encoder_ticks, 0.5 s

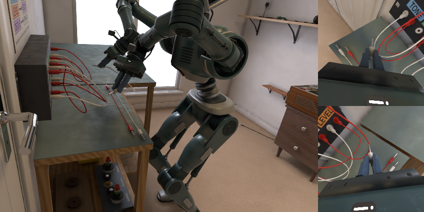R joints 123 30 -121 128 -111 89 -44, 444 -183 149, 56 -39 -73, -63 -77 -8, 12. L joints 118 23 -116 123 -109 94 -42, 447 140 149, 57 39 -72, 63 -77 8, 12. Torso joints 316. Base. Camera 647 913 448, -40 -82 -41, -91 39 11
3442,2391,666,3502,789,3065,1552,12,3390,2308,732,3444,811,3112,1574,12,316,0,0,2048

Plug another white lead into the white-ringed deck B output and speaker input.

3523,2624,703,3495,752,2804,1156,0,3396,2233,854,3349,760,2941,1380,0,316,0,0,2048
